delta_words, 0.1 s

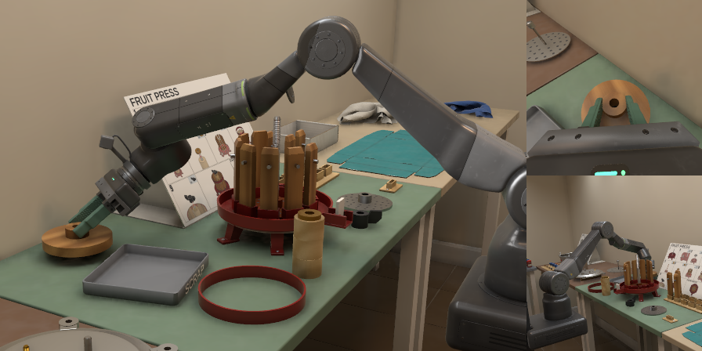R -338 485 1293, -72 62 -31, -40 0 92, 40. Base. Camera 542, 1 28 96, 100 -2 0

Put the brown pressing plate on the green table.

R right 1 down 11 away 1 close 39 B500500500
